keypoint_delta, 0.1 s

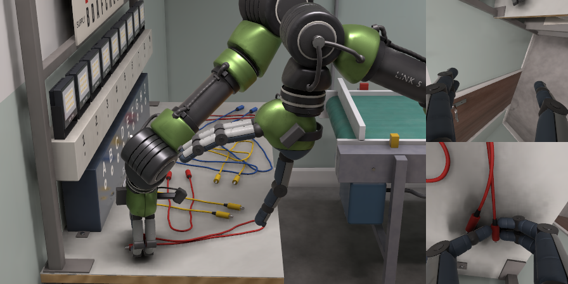R -151 645 1074, -8 100 -2, 27 1 -96, 9, tips 0 -16 128, 12 10 130, -12 11 131. L 14 384 813, -71 70 -4, 70 71 4, 126, tips 0 75 145, 12 -74 147, -12 -74 147. Base. Camera 645, -1 37 93, 100 2 0

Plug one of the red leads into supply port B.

R502505500503499489498499507t500511494i500494496m500491495 L499500500501500500500500499i500500500m500500500 B500500500
